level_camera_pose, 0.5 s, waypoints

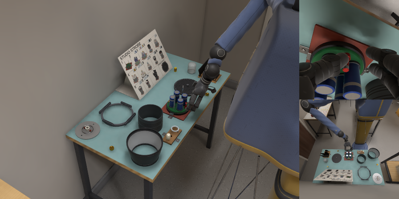R 242 1237 1420, -35 93 4, -16 -2 -99, 32, tips 0 -12 177, 15 37 178, -15 47 178. Base. Camera 2070, 0 65 76, 100 0 0
R560809605465593504484498401032t500500500i500500500m500500500 B500500500

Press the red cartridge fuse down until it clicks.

R562807607474597505473498404049t500472500i500503500m500493500 B500501500
